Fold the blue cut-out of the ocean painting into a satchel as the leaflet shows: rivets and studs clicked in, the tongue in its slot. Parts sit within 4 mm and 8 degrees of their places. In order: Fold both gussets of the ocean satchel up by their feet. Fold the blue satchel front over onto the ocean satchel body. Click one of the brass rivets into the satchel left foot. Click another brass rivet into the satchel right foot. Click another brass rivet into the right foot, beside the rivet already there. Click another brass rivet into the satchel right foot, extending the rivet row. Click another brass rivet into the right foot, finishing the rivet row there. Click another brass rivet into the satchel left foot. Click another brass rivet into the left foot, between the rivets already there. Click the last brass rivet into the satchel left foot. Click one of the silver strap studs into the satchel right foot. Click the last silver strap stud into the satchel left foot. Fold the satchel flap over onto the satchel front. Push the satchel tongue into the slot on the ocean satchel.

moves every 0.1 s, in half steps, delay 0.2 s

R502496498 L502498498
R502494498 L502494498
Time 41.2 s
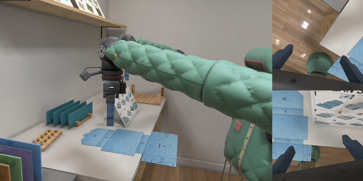C512 R488551565500600500490500600110e582517648 L483560413500600500490500600110e577524330

R504488498e488492492 L502488498e490496506
R504480498e488482492 L504480498e490488506
R504472498e488474492 L504474498e490480506
R504466498e488468492 L504468498e488474506
R502458498e488460492 L502460498e488466506
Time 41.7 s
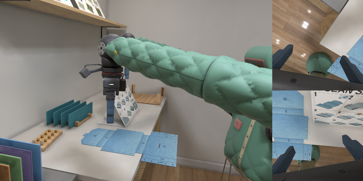C512 R488548565500600500490500600110e582514648 L483557413500600500490500600110e578520330

R502450498e488454490 L502452498e488460508
R502446498e488456490 L502446498e488462508
R502446498e488456490 L502446500e488462508
R504450498e488456490 L502450498e488460508
R504454498e488458490 L504456498e490462506
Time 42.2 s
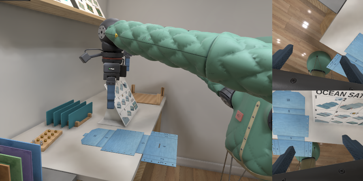C512 R488535565500600500490500600110e582502648 L483544413500600500490500600110e577508330

R502456498e488458490 L504456498e490464506
R502458498e488460490 L502460498e488466506
R504456498e488460492 L502458498e488466506
R504458498e488460492 L504460498e488466506
R502456498e486458490 L504456498e490464506
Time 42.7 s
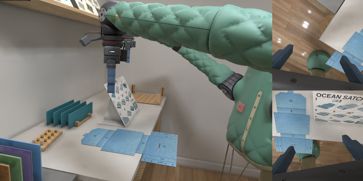C512 R488523566500600500490500600110e582491648 L483532413500600500490500600110e577497330

R502456498e486458490 L502456498e488464508
R504454498e486458490 L502456498e488464508
R504456498e488458490 L502458498e488464508
R504458498e486460490 L504458498e488466506
R504456498e486460490 L504456498e488464506
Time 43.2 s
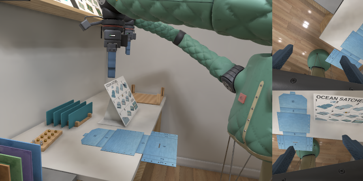C512 R488512566500600500490500600110e582480648 L483521413500600500490500600110e577486330

R502456498e486458490 L504456498e488464508
R502456498e486458490 L504456498e488466508
R504458498e486458490 L502460498e488466508
R504456498e486458490 L502458498e488464508
R504456498e486458490 L504456498e488464508
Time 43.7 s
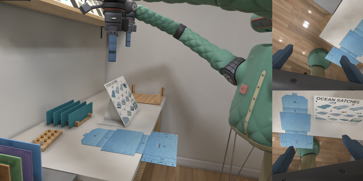C512 R488501566500600500490500600110e582468648 L483510413500600500490500600110e578475330

R502454498e486458490 L504456498e488464508
R504456498e486458490 L502458498e488464508
R504456496e486458490 L502456498e488464508
R504456496e486458490 L504456498e488464508
R502454498e486458488 L504456498e488464508
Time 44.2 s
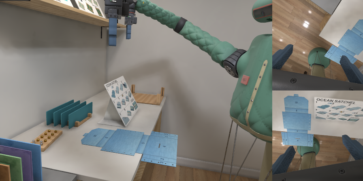C512 R488490566500600500490500600110e582457648 L483499413500600500490500600110e578463330

R502458498e486460490 L504460496e486468508
R504458498e486460490 L502458498e486466508
R504458498e486458490 L502460498e486464508
R504464498e486460490 L504466498e488466506
R504472498e486466490 L504472498e488474506
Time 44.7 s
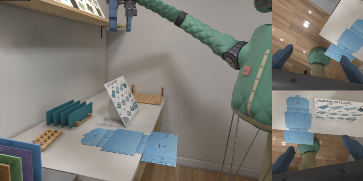C512 R488479566500600500490500600110e582446648 L483488413500600500490500600110e578452330

R504480498e484478491 L504480498e486486508
R502486498 L502488498e486496508
hold
hold
hold
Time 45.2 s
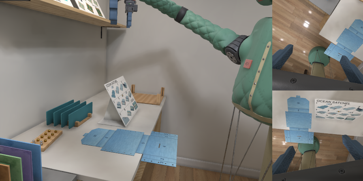C512 R488475566500600500490500600110e582441648 L483484413500600500490500600110e578447330

hold
hold
B497501495
B490503481
B482506464
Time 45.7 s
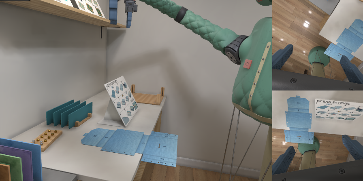C512 R489475567500600500491500600110e584441649 L482484414500600500491500600110e577447330

R512492501 B475509450
B470510441
L510492501 B469510438
B470510440
B474509450
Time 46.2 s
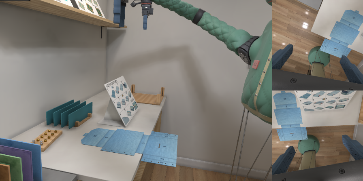C512 R522474596500600500510500600110e630441659 L488483447500600500510500600110e564447346

B482506465
B492502482
hold
hold
hold
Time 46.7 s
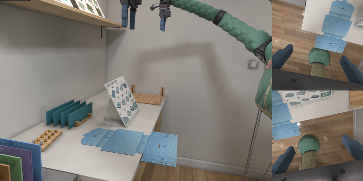C512 R541475609500600500521500598110e655441659 L491484465500600500521500598110e556448358

hold
hold
hold
hold
hold
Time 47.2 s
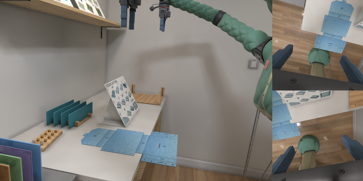C512 R543474610500600500521500598110e657441660 L492483466500600500521500598110e557447358

hold
hold
R505496496
R506500492498502501500
R499506484496502501500
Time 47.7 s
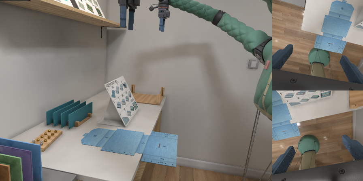C512 R541475609500600500521500598110e657441660 L491484465500600500521500598110e557447358

R490516478494504502500
R483524470491506503500
R481532462489508504500
R479538457487508505500
R478540448482510504500
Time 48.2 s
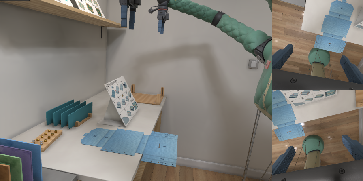C512 R538481603498600493525507596110e654444660 L491484465500600500521500598110e557447358

R478546442480514505500e465516495 L505496496
R478550436478516503500e463518496
R477552428473518503500e458524496
R475556422471520502500
R474560418468522500500
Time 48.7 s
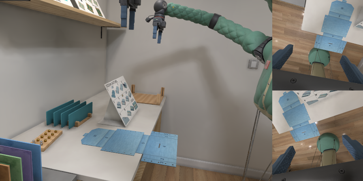C512 R531495587493596474537526589110e648449661 L491484465500600500521500598110e557447358

R475558416467524497500
R479560410465528495500
R482556411464530494500
R485554408461532490500
R487552407457534487500
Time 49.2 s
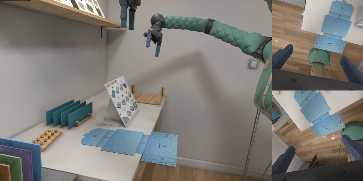C512 R524512565487585448558549565110e639459661 L491484465500600500521500598110e557447358

R486550412456536484500
R487550415455538480500
R489546421457538479500
R493544424455538475500
R493540431455540473500
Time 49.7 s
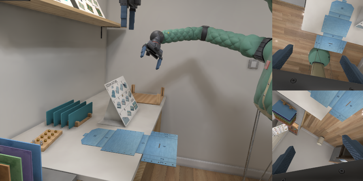C512 R520526541477562425582554519110e631472661 L491484465500600500521500598110e557447358

R493542437454540472500
R494540445456540471500e471576495
R494540453457540468500e472580493
R497542461457540466500
R498538469459538468500
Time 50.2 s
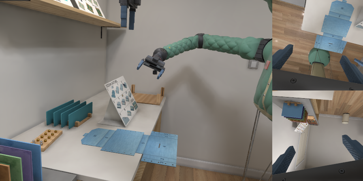C512 R518538526460537416591526468110e625488660 L491484465500600500521500598110e557448358

R498540477462536469500
R502540482464534468500
R504544486464534468500
R505542490467534471500e490570491
R507542495469532473500e493558492
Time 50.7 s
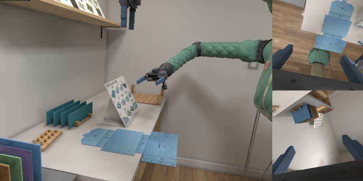C512 R517550520441522422575481437110e623504660 L491484465500600500521500598110e557448358

R508540497470530474500e492554490
R510540499472526476500e494554489
R511536500478524478500e497548492
R510534505480522479500e497542491
R512532504481522481500e497538492
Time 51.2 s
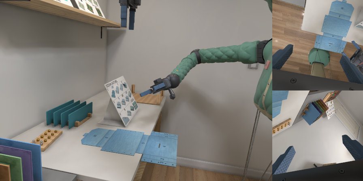C512 R518562519427520435548447430110e623517658 L491484465500600500521500598110e557447358

R512526504485518486500
R510522503488514489500
R508516504490512491500
R507510502493508492500
R504506501496506495500
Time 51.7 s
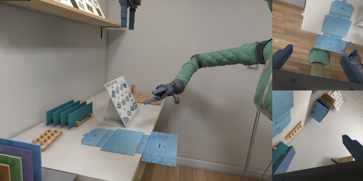C512 R521570521420522445528432432110e624525657 L491484465500600500521500598110e557447358

R504502501
hold
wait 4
R504496499
R506494498
hold
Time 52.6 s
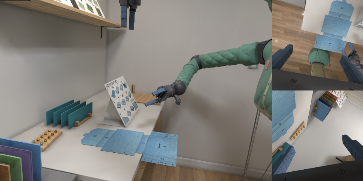C512 R521571521419523446525430433110e624525657 L491484465500600500521500598110e557447358

hold
hold
R498498507500504500490 L496516506501504504490
R497500516500510500481 L489536512503508508481
R495504523498516501500e496508495 L486562513503512508500
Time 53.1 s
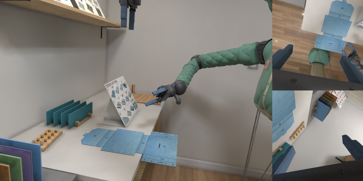C512 R521571521418523447524430433102e624525658 L491485466499600500522500598110e557448358

R497506527497522499490e496512495 L484580510501514508480
R498514526495524493500e495518493 L484598508499518509500
R504522524490526491491e497524492 L488610508497522510490e478546510
R509526520488524489500 L492612507495524510500e478546510
R517530517487524488490 L496612506495524510491e478548510
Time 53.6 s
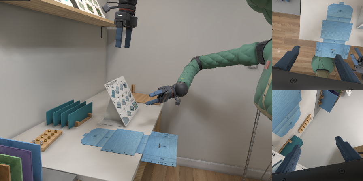C512 R520574528410524463508427433072e625529657 L486509469492600501536503593072e553458357

R520532514487522486500 L501612504495524510500e479552507
R523536511487522486491 L505614502496526512490e481552507
R526534508487522486500 L510610503496526512500e482552508
R530536507485520486490 L515612501495526510491e484550508
R532538506485520486500 L520610502495526510500e486546507
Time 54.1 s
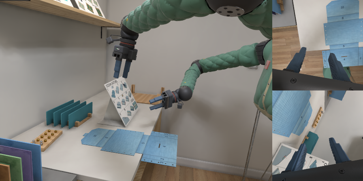C512 R526584532408533479484419444053e626536655 L486541470481598499557512581053e550470357

R534540507485520486491 L523608500494528513490e486550507
R536538506485520486500 L529606498494528513500e487548506
R539538503484520484500 L537610498494528513500e490552501
R541538503485520486500 L542604498495530515500e492552501
R544540504485520486500 L548604498495530515500e491550505
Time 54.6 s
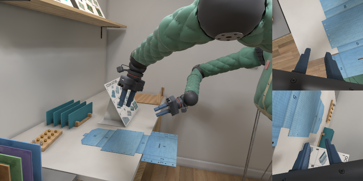C512 R535595534410543490463415461034e629545654 L492572470470595499574523563034e548482356

R542536504487520488500 L552596497495530515500e493550505
R542534504487520488500 L557592495495530517500e497550497
R546534503487520488500 L566588490493530517500e499550496
R547534503487518488500 L574584487491532518500e499554498
R546532503488518489500e506514498 L578574486490532520500e501554497
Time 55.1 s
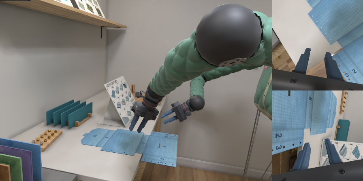C512 R546606535416554501447417482034e633554652 L507600469457590505584539537034e548494354

R546530503490520489500e513528489 L586568485491530522500e503552497
R547530503490520489500e519538489 L593560480490530525500e505554496
R550530504490520489500e518532492 L596548477488530525500e509556490
R546526505490518491500 L596532477488528525500e526580472
R541522503493516492500 L590520477487526524500e544596455
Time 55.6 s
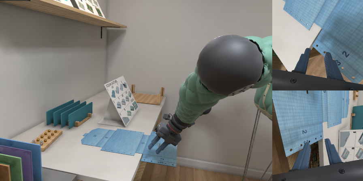C512 R559615536423563509437422501034e638562650 L531618464441580511581559508034e550509351

R537518502494514494500 L574510476488520521500e552592450
R530514502496512495500 L560502479491514518500e540562463
R524510502497508497500 L545498484492510513500e520532485
R516506503497506499500 L530496489494508508500e518522490
L516498497498504505500e512516492
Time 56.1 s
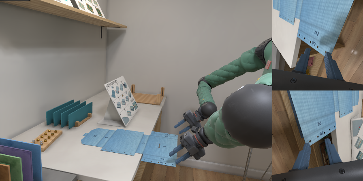C512 R568620537428568515434426513034e642567649 L550621458430569515568572488034e561528341

R504500501
hold
hold
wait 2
L504496501
hold
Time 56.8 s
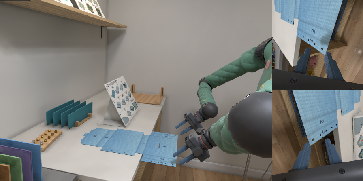C512 R569621537428568516434427514034e642567648 L552621458428568515567573486034e562530339

L504496501
hold
hold
hold
R506502500501500508500 L504502499501500510500
R508506499504500518500 L508508497505500520500
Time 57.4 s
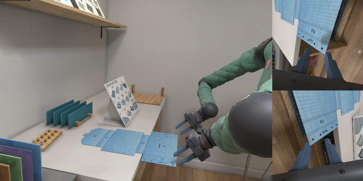C512 R569621537428568516434427514034e642567648 L552620458428568515567573486034e562530339

R513512500507500525500 L511512496505500526500e520550495
R515512501507500532500 L513512494507500532500e532564493
R515514501508500535500 L511514494508500535500e527560497
R511512500508500535500 L509512497508502535500
R504510501507500533500 L504512499508500535500e520552508
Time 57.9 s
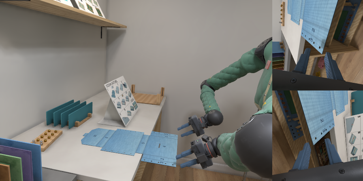C512 R572624538414548519453412510034e648573647 L554624456414547518546588490034e568544338

R503512501507500533500 L502512499508500535500e529558503
R499510503508500535500 L500510500506500534500e522552507
R496506501507500533495 L496506501507500533496
R482504504506500530500 L483504506506500530500e511534513
R468502507505500526490 L471502508504500524490e517532507
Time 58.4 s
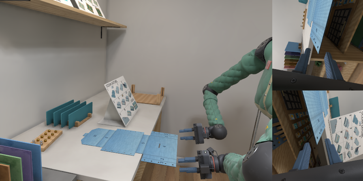C512 R572627538404517521484401503034e650580643 L554627456404516521516599497034e574557341

R465502508504500518500 L464500506505500520500
R467500507502500512500e478498493 L464500506503500514500
R479496505501500508500 L479498505
L495496504501500502500
hold
